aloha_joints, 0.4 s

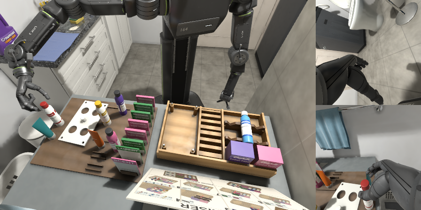R joints 76 111 -105 64 -9 49 148, 301 -693 935, 44 56 -70, 78 -62 0, 47, tips 12 10 104, 20 69 105, 5 69 105, -9 34 55, -18 33 50. L joints 14 14 -109 22 67 -54 137, 83 318 392, -47 -15 -87, 25 -97 3, 81, tips 13 10 103, 18 -89 104, 3 -90 105, -11 -90 102, -24 -88 86. Torso joints 682. Base. Camera 822 -338 1428, -62 12 -78, 24 97 -4
[0.244, 0.244, -1.906, 0.390, 1.165, -0.946, 2.385, 1.00, 0.013, 0.010, 0.103, 0.018, -0.089, 0.104, 0.003, -0.090, 0.105, -0.011, -0.090, 0.102, -0.024, -0.088, 0.086, 1.326, 1.929, -1.825, 1.120, -0.155, 0.862, 2.576, 0.58, 0.012, 0.010, 0.104, 0.020, 0.069, 0.105, 0.005, 0.069, 0.105, -0.009, 0.034, 0.055, -0.018, 0.033, 0.050, 0.682, 0.000, 0.000, 0.000]

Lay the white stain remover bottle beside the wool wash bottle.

[0.247, 0.250, -1.908, 0.404, 1.162, -0.947, 2.394, 1.00, 0.013, 0.010, 0.103, 0.018, -0.089, 0.104, 0.003, -0.090, 0.105, -0.011, -0.090, 0.102, -0.024, -0.088, 0.086, 1.460, 1.867, -2.071, 1.054, -0.031, 0.842, 2.437, 0.58, 0.012, 0.009, 0.104, 0.019, 0.069, 0.105, 0.005, 0.069, 0.105, -0.009, 0.034, 0.054, -0.018, 0.033, 0.050, 0.681, 0.000, 0.000, 0.000]
